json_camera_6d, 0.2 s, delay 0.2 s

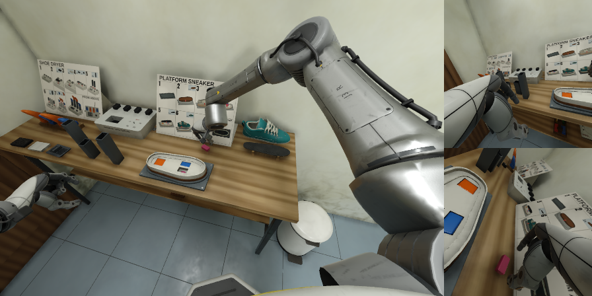R -83 -37 817, 15 53 83, -78 -45 43, 36, tips 13 14 134, 16 87 136, 7 47 80, -11 43 71. L -437 130 509, 26 33 91, 46 79 -41, 31, tips 13 -18 134, 16 -84 135, 7 -47 80, -11 -43 71. Base. Camera 631, 0 -69 -73
{"right": {"position": [-0.083, -0.037, 0.817], "rotation": [-0.608, 0.715, -0.345, -0.779, -0.454, 0.432], "gripper": 0.036, "thumb": [0.013, 0.014, 0.134], "index": [0.016, 0.087, 0.136], "middle": [0.007, 0.047, 0.080], "ring": [-0.011, 0.043, 0.071]}, "left": {"position": [-0.437, 0.130, 0.509], "rotation": [0.851, -0.523, -0.050, 0.460, 0.786, -0.414], "gripper": 0.031, "thumb": [0.013, -0.018, 0.134], "index": [0.016, -0.084, 0.135], "middle": [0.007, -0.047, 0.080], "ring": [-0.011, -0.043, 0.071]}, "base": [0.000, 0.000, 0.000]}

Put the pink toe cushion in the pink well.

{"right": {"position": [-0.082, -0.015, 0.839], "rotation": [-0.616, 0.708, -0.345, -0.779, -0.482, 0.402], "gripper": 0.037, "thumb": [0.013, 0.013, 0.134], "index": [0.016, 0.087, 0.136], "middle": [0.007, 0.047, 0.080], "ring": [-0.011, 0.043, 0.071]}, "left": {"position": [-0.437, 0.130, 0.509], "rotation": [0.851, -0.523, -0.050, 0.460, 0.786, -0.413], "gripper": 0.032, "thumb": [0.013, -0.018, 0.134], "index": [0.016, -0.084, 0.135], "middle": [0.007, -0.047, 0.080], "ring": [-0.011, -0.044, 0.071]}, "base": [0.000, 0.000, 0.000]}
